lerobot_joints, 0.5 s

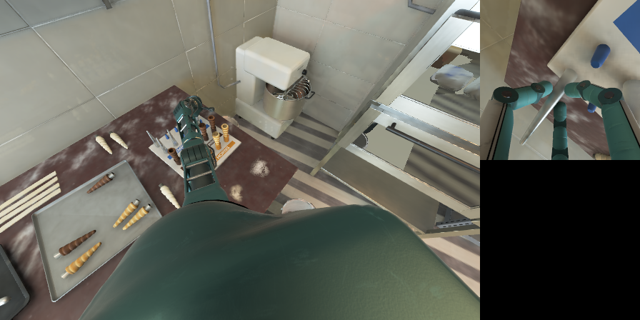R joints 7 52 39 -43 -38 -95, 796 -115 847, 59 5 -81, -44 85 -27, 22, tips 0 -20 153, 14 8 150, -18 11 152. Torso joints 594. Base. Camera 89 -32 1472, 44 -24 -86, -48 -88 0
{"j1.pos": 6.9, "j2.pos": 51.9, "j3.pos": 39.1, "j4.pos": -42.6, "j5.pos": -38.2, "j6.pos": -95.2, "grip.pos": 15, "thumb_x.pos": 0.0, "thumb_y.pos": -20.5, "thumb_z.pos": 152.6, "index_x.pos": 13.8, "index_y.pos": 8.0, "index_z.pos": 150.4, "middle_x.pos": -18.3, "middle_y.pos": 10.6, "middle_z.pos": 151.7, "t1.pos": 593.7, "forward.pos": 0.0, "left.pos": 0.0, "turn_left.pos": 0.0}

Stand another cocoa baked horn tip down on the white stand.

{"j1.pos": 7.1, "j2.pos": 49.4, "j3.pos": 45.4, "j4.pos": -39.3, "j5.pos": -41.1, "j6.pos": -99.4, "grip.pos": 22, "thumb_x.pos": 0.0, "thumb_y.pos": -24.6, "thumb_z.pos": 152.6, "index_x.pos": 21.1, "index_y.pos": 12.5, "index_z.pos": 152.8, "middle_x.pos": -20.3, "middle_y.pos": 11.6, "middle_z.pos": 152.7, "t1.pos": 593.6, "forward.pos": -0.2, "left.pos": 0.0, "turn_left.pos": 0.0}
